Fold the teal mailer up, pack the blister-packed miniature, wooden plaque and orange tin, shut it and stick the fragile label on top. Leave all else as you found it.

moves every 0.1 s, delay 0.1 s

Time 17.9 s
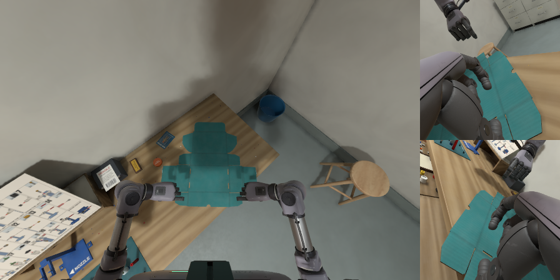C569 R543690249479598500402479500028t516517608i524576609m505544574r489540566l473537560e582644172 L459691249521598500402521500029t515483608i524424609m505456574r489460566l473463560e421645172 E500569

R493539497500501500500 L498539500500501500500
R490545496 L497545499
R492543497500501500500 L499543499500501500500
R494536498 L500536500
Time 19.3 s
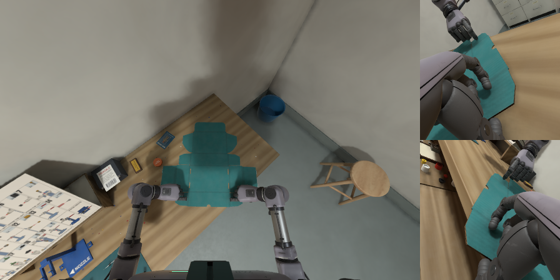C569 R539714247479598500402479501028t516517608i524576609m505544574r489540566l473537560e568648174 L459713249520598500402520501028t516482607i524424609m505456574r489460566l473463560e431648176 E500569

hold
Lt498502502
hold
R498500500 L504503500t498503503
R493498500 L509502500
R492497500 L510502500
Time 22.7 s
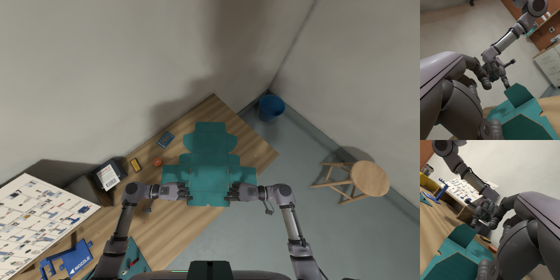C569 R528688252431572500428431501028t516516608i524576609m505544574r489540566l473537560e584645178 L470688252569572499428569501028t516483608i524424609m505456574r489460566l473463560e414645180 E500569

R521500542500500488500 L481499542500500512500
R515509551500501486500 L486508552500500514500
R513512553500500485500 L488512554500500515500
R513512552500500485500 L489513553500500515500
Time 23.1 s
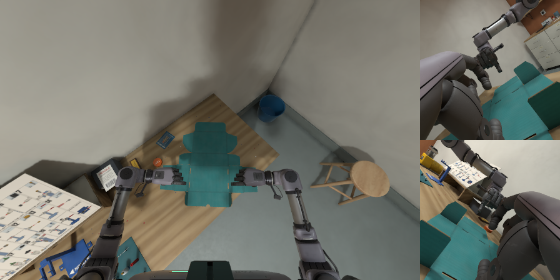C569 R535691270445583500417445501028t516516608i524576609m505544574r489540566l473537560e583649194 L464691271556583499417556501028t516483608i524424609m505456574r489460566l473463560e416649196 E500569

R513512553500500485500 L489512553501500515500
R513512553500500485500 L488512553501500516500
R513512552500500484500 L488512552500500516500
R510509541500500487500 L491509541500500512500
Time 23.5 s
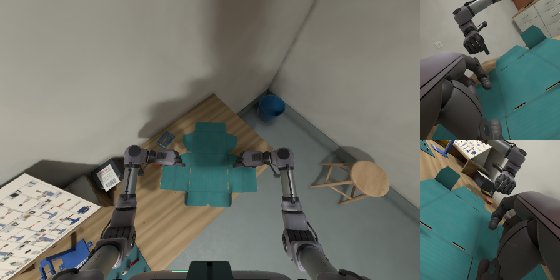C569 R541697292464593500407464501028t516516608i524576609m505544574r489540566l473537560e575651216 L458697293536593499407536501028t516483608i524424609m505456574r489460566l473463560e426650219 E500569

R505504520 L496504520501500506500
hold
hold
hold
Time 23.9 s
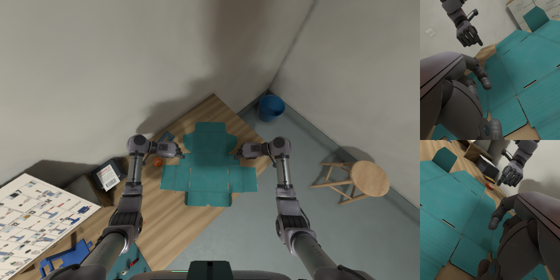C569 R543698297469595500405469501028t516516608i524576609m505544574r489540566l473537560e573651221 L457698298531595499405531502028t516483608i524424609m505456574r489460566l473463560e428650224 E500569

hold
hold
R499501500
hold
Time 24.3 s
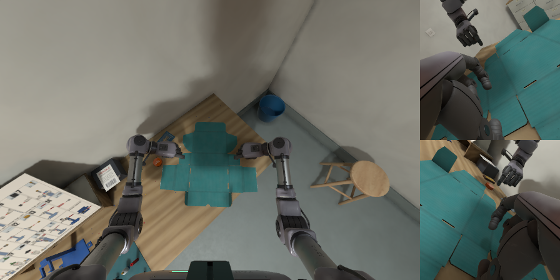C569 R543698297469595500405469501028t516516608i524576609m505544574r489540566l473537560e573651221 L457698298531595500405531501028t516483608i524424609m505456574r489460566l473463560e428650223 E500569

hold
hold
R496519499500501494500 L505519502500500506500
R492538499500502490500 L509538503500501510500
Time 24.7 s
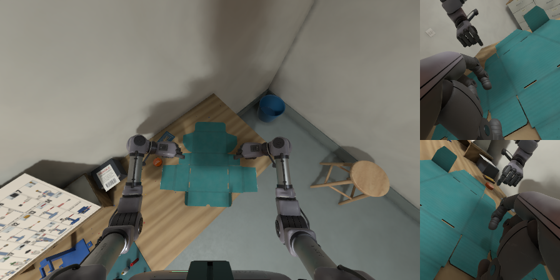C569 R542704297474597500404474502029t516516608i524576609m505544574r489540566l473537560e570651221 L458703299526596500404526502028t516483608i524424609m505456574r489460566l473463560e430650224 E500569

R492539499500501492500 L509539501500501508500
R495528500 L505529500500501504500
R497516500500500498500 L502517500
R498506500 L502506500
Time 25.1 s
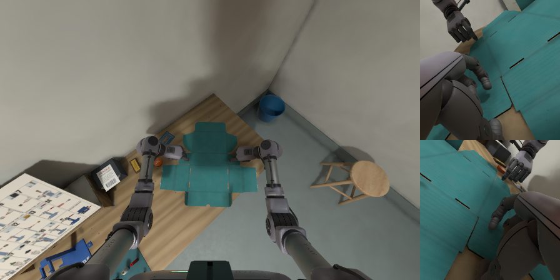C569 R540713297480598500402480503028t517517608i524576609m505544574r489540566l473537560e564651223 L460713299521598499402521503028t517482607i524424609m505456574r489460566l473463560e437650228 E500569

R494502499t499500501 L506502499t499501501
R491502499 L510501499
R492502499t499500501 L508502498
R496501499500500502500t499500501 L503501498t499501501
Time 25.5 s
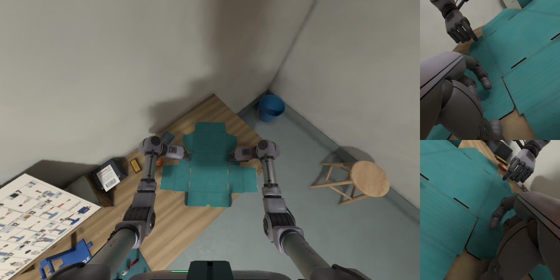C569 R538713297480598500402480503029t516516608i524576609m505544574r489540566l473537560e562652223 L462713300520598499402520503029t516483608i524424609m505456574r489460566l473463560e439650227 E500569

R497496499500500504500 L502496498500500497500
R497491499500500506500 L502491498500500494500t499500501
R497486500501500511500t499502500 L502486499500500490500
R497483500501500515500 L503483500499500486500
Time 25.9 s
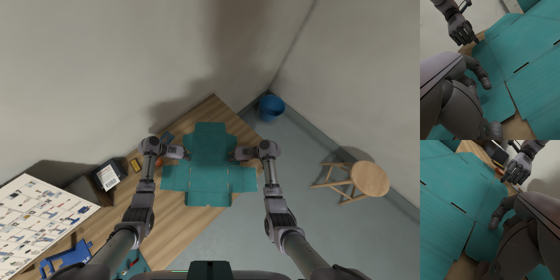C569 R537709297470595501405470503031t515514610i524576609m505544574r489540566l473537560e565651222 L463709299530595499405530503031t515486610i524424609m505456574r489460566l473463560e436650227 E500569

R496482500500500517500t499504499 L505482500499500482500t500497499
R494482500500499519500t500505499 L505483500499500481500t500496499
R493482500501500521500 L507483499499500480500t500495499
R491483500501500521500t500506499 L509484499499500479500t500495499
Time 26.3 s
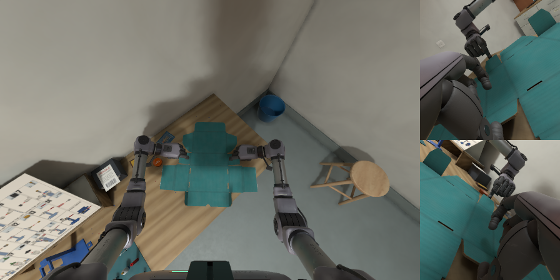C569 R536702297449586502414449502030t515515608i524576609m505544574r489540566l473537560e573650223 L464702299550587499414550502031t515486608i524424609m505456574r489460566l473463560e429649228 E500569

R487485500500500520500t500506499 L513484499500500479500t500495500
R483486500500500519500t500505500 L518486499500500480500
R476491499500500515500 L524492498499500486500t499497501
R471497500500500509500 L530497497499500492500
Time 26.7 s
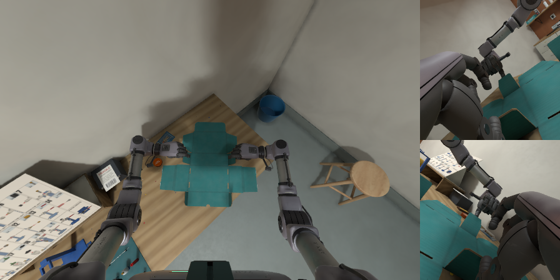C569 R529696298430571502429430502021t516524607i524576609m505544574r489540566l473537560e574650225 L471695299570572498428570502022t516477607i524424609m505456574r489460566l473463560e428648230 E500569

R468502499500500505500t500496502 L533502497500500494500t498504502
R469503500500500504500t500496501 L532504498500500495500t499503501
R470507501500500504500t500496501 L529507500500500496500t500503500
R473511501501500504500 L527511500500500497500t500503500
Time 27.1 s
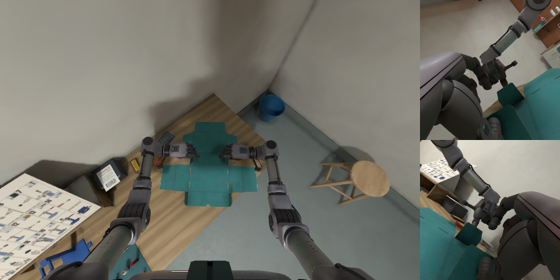C569 R514698298425566502434425502027t515517609i524576609m505544574r489540566l473537560e565650227 L486698298575566498434575502028t515482609i524424609m505456574r489460566l473463560e436649231 E500569

R477516501501500503500t500498500 L523515500500500497500t501502500
R483518501500500502500 L518518499
R490511501 L509512499500500499500t501501500
R499502500 L501502500
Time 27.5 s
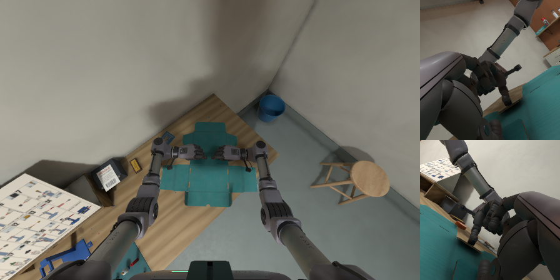C569 R508703298424564502436423502028t516516609i524576609m505544574r489540566l473537560e560649232 L492703298577564498436577502029t516483609i524424609m505456574r489460566l473463560e441647236 E500569

R511489498500500499500 L489489500500500501500
R523478498500500497500 L477478500500500503500
R531474499500500496500 L469475500500500504500
R534476499500500497500 L465476500500500503500t500499500
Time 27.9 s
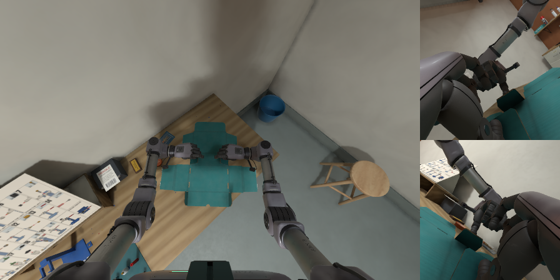C569 R518695298427568502432427502028t515516609i524576609m505544574r489540566l473537560e565651226 L482695299573568498432573502029t516484609i524424609m505456574r489460566l473463560e436649230 E500569

R536475498500500498500 L464475500500500502500
R536474495500499497500 L464474497500500503500
R535483486499499495500 L465482489500500505500
R536493479499500493500 L463493481500500507500
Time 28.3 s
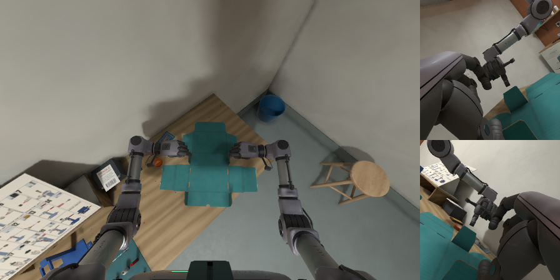C569 R534686294431573502427431502028t515516609i524576609m505544574r489540566l473537560e578650220 L466686296569573499427569502028t516483609i524424609m505456574r489460566l473463560e423648224 E500569

R536500472499500492500 L462501475500500508500
R534504472500500490500 L465504474500500509500
R532509474500500487500 L467509475500500513500
R529515474500500485500 L469515475500500516500
